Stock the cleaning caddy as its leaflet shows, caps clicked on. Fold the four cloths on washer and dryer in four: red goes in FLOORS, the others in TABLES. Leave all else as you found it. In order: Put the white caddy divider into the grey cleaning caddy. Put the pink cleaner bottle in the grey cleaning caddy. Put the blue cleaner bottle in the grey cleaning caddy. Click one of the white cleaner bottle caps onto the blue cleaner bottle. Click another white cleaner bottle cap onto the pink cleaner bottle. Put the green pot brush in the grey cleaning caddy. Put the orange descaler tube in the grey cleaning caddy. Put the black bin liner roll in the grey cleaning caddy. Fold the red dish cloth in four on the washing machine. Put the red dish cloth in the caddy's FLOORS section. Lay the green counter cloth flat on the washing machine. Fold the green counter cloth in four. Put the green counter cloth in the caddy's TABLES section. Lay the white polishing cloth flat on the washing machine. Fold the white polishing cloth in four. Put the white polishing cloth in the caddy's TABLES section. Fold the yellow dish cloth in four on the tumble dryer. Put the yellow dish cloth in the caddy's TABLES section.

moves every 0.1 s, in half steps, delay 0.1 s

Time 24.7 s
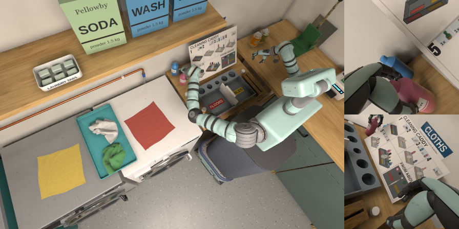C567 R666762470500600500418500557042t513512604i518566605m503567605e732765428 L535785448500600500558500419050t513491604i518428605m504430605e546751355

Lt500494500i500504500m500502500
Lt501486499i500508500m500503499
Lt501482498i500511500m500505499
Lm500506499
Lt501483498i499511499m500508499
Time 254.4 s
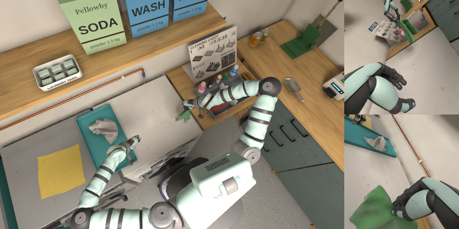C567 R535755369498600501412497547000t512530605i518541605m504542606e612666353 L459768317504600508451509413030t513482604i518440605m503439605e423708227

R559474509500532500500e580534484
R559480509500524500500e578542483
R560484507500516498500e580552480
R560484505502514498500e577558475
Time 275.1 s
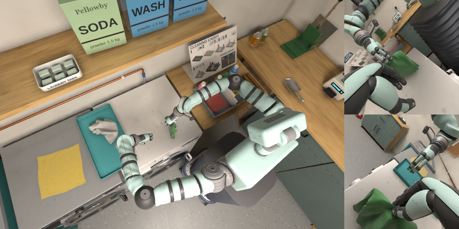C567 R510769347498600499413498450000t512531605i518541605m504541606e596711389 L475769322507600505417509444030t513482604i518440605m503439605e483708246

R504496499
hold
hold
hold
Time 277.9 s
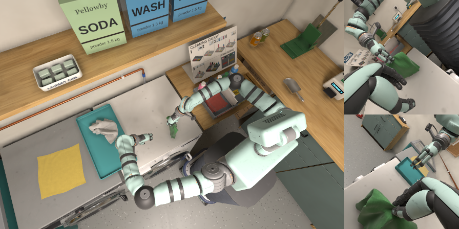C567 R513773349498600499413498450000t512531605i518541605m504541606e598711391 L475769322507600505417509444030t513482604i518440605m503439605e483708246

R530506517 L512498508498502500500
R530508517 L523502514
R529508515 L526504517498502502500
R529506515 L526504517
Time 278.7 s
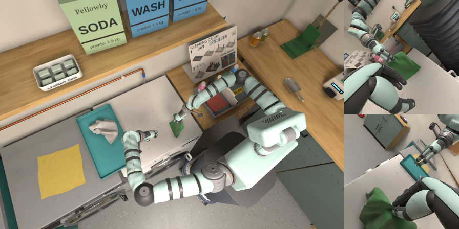C567 R524778357498600499413498450000t512531605i518541605m504541606e608713399 L482771327506600504416507446030t513482604i518440605m503439605e482710250

R527522513 L526504517
R525522511 L526504517500502502500
R523524512 L526502517500502500500
R522526510 L526502517498502500500
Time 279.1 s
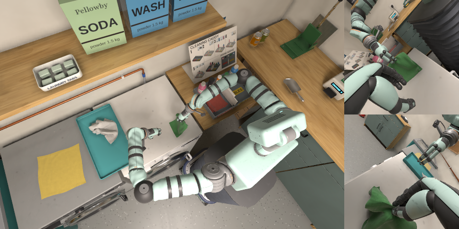C567 R529783360498600499413498450000t512531605i518541605m504541606e612716402 L487773331505600503415505447030t513482604i518440605m503439605e481712252

R522526510e513514506 L525504515498502502500
R523528512500502500500e513514506 L526504517
R522528510e515518505 L526502517500502502500
R524528510e515520505 L526502517
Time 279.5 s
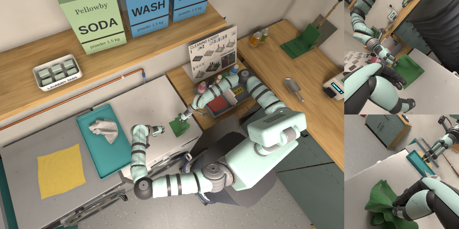C567 R533790362498600499413498451000t512531605i518541605m504541606e616719403 L492774335504600502415504448030t513482604i518440605m503439605e481713255

R522526510e515518505 L526502517498502502500
R522526510e515520505 L526504517
R516518507e511514502 L526504517500502502500
R511512504e506510501 L523502516500502502500
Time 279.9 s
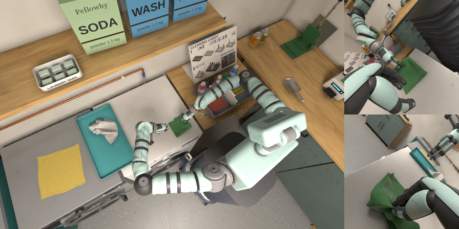C567 R538797365498600499413498451000t512531605i518541605m504541606e619723405 L497776339503600501414503450030t513482604i518440605m503439605e480715259

R508510500e506510501 L514500509
R508510500e504510501
Re502504500
hold
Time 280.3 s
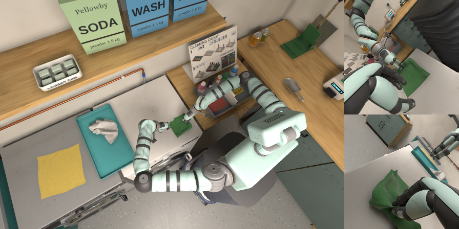C567 R539800365498600499413498451000t512531605i518541605m504541606e621725405 L500776342502600501413502450030t513482604i518440605m503439605e480715262

L504496499
hold
Rt502511496i499494497
Rt501503498i499502500m499504499
Rt501489500i500518502m499518501
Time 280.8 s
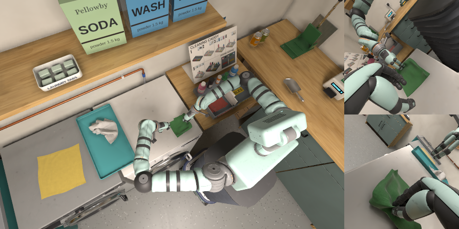C567 R540800365498600499413498451000t512531605i518541605m504541606e621725405 L500776342502600501413502450030t513482604i518440605m503439605e480715262

Rt501478500i500524501m499528501
Rt500478501i500525500m500521500
Rt500485500i499517499m500513499
Rm500506499
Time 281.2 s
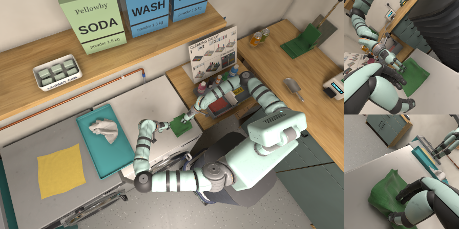C567 R540800365498600499413498451037t513514605i518562606m503565607e621725405 L500776342502600501413502450030t513482604i518440605m503439605e480715262

Rm500504499
hold
hold
hold
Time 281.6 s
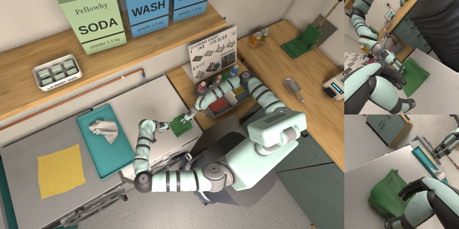C567 R540800365498600499413498451051t513508605i517571606m503571605e621725405 L500776342502600501413502450030t513482604i518440605m503439605e480715262

hold
L504500501
L518514509
L532528518
L540534525500498500500
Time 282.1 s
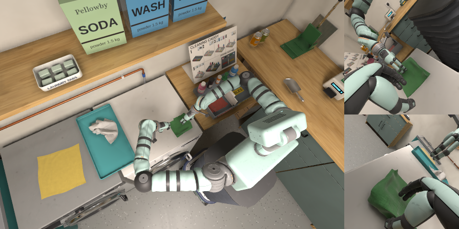C567 R540800365498600499413498451051t513508605i517571606m503571605e621725405 L501778342502600501413502450030t513482604i518440605m503439605e480716263

L540534525
L539534523500498500500
R504496499 L539534523
R504488501 L539534523
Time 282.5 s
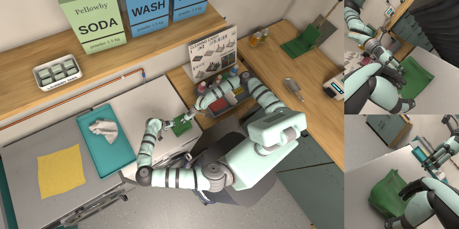C567 R540800366498600499413498451051t513508605i517571606m503571605e621725405 L509786348502600500414502449030t513482604i518440605m503439605e480722269

R507478503 L537534523500498500500
R507474505 L537534523
R505474505 L537534521502498500500
R507474503 L523528512502498502500
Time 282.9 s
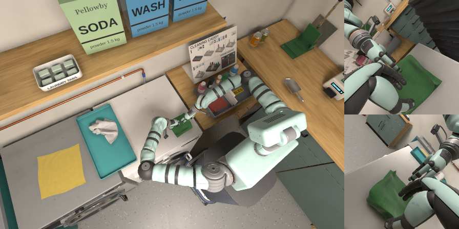C567 R540797366498600499413498451051t513508605i517571606m503571605e622723406 L517795353502600500414502448030t513482604i518440605m503439605e482729276

R505474505 L509522502
R495468517 L504522499
R487462529 L504522499
R483462536 L502516500
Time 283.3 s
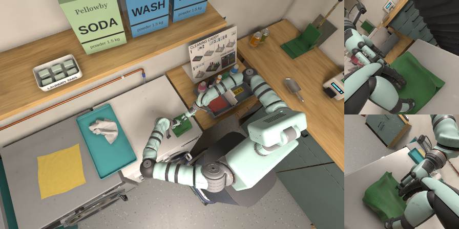C567 R540791369498600499413498451051t513508605i517571606m503571605e623719407 L520801355502600501415502448030t513482604i518440605m503439605e483733278

R483462538 L500510500
R483460536 L502506498
R484462534500500502500 L504506497
R492476520
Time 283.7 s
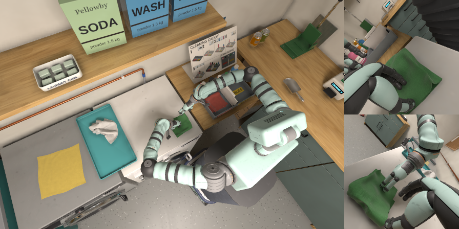C567 R536783377498600499413498451051t513508605i517571606m503571605e623717407 L520805355502600501415502448030t513482604i518440605m503439605e484735278

hold
hold
R502498500
Lt501497500i500501500m500503500
Lt501495500i500504500m500505500
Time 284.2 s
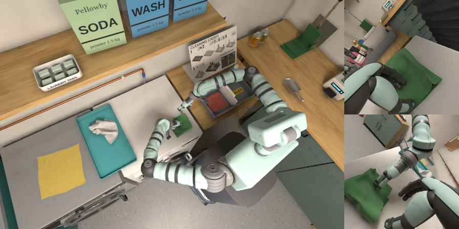C567 R534780380498600499413497451051t513508605i517571606m503571605e623716407 L520805355502600501415502448030t512482604i518440605m503440605e484735278

hold
Lt500496500i500504500m500505500
Lt500496500i500504500m500505500
Lt500496500m500505500
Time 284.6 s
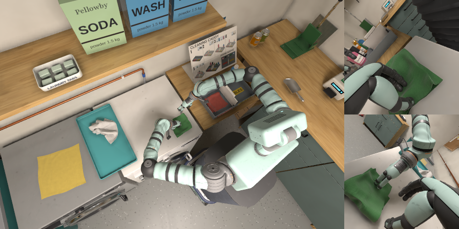C567 R535780380497600499413497451051t513508605i517571606m503571605e623716407 L520805355502600501415502448022t513479604i518444605m503445605e484735278

Lt500496500i500504500m500505500
Lt500496500i500504500m500505500
Lt500495500i500504500m500505500
Lt500495500i500504500m500505500
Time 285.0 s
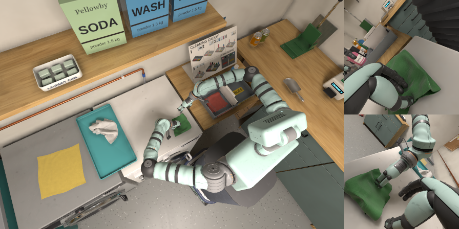C567 R535780380497600499413497451051t513508605i517571606m503571605e623716407 L520805355502600501415502448014t512476604i518448605m503450605e484735278

Lt500495500i500504500m500505500
Lt500495500i500504500m500505500
Lt500495500i500504500m500505500
Lt500494500i500504500m500505500
